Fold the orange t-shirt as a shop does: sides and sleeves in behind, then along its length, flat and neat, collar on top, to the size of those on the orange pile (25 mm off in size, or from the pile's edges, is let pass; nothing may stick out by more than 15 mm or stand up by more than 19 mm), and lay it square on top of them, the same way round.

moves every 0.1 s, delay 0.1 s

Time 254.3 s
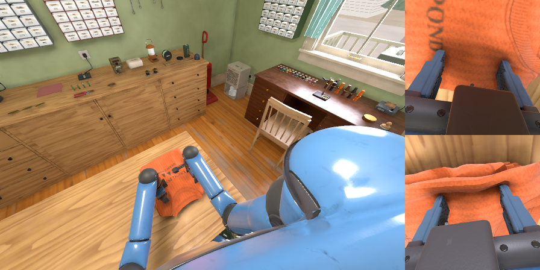C548 R485702347499600500559500419074e529656283 L446703321505600504558500419075e444655241 E471549

R500492502 L499491501
R500489502 L499488501
R500488502 L499489501500500500497
R499490503 L497491502
R497492505500500499495 L494493504500500499494
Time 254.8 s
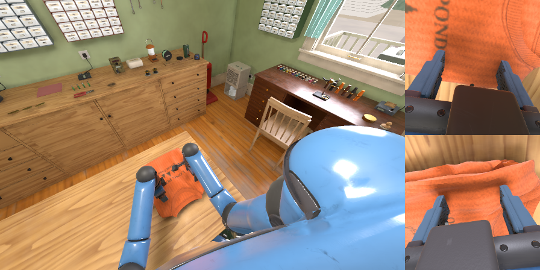C548 R485697348500600500559500419074e529656284 L445697321505600504558501419075e444655241 E471549

R494495511 L489495509
R490497518499500500488 L484496514500500500489
R486498524 L480497519
R483499527500500500483 L477499522500500500495
R483500528 L477501523
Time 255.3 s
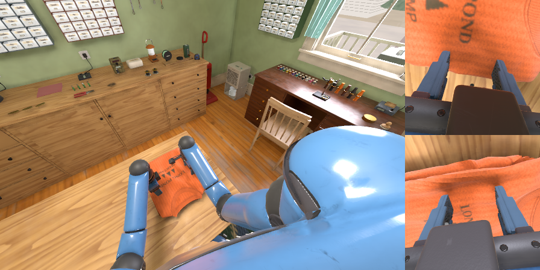C548 R480693356500600499558499419057e524653292 L437694328506600505559500419057e442653247 E471549

R484502527500500500495 L477502522500500500495
R485503527 L477502521
R485504526 L478503521500500501500
R488505520 L484505517
R493507513 L490506511
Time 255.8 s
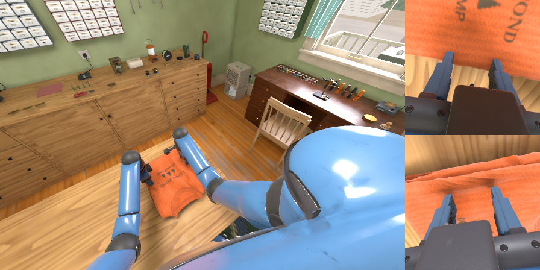C548 R472694370500600499558499419052e515647305 L425694339506600504558500419052e437647259 E471549

R497511507 L495510505
R499514502501500501497 L499514502
R499517500500500500497 L500517501
R500519501500500500500 L500519501
R499517502500500500496 L500518502500500500497
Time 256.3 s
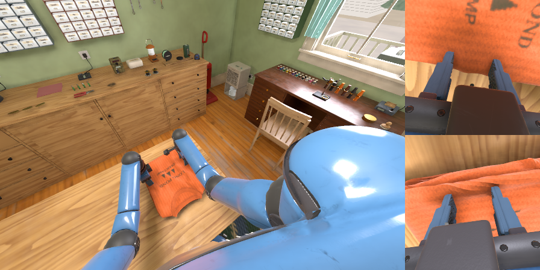C548 R470700372500600499558499419051e514645307 L423701341505600504558500419052e435646261 E471549

R499513501 L500513502
R499501502 L500501501
R500489501 L500489501500500500496
R500484501 L500483501500500500508
R501484499500500500503 L501483499
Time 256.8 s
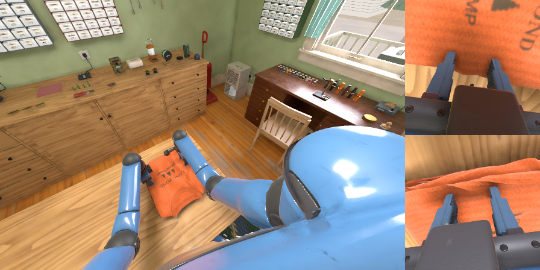C548 R471700372500600500558500419048e514645307 L424700340505600505558501419048e436646261 E471549

R508487489 L508487489
R516492478 L517492479
R521497470 L523497471
R523500466 L525501467
R522505468 L523506469
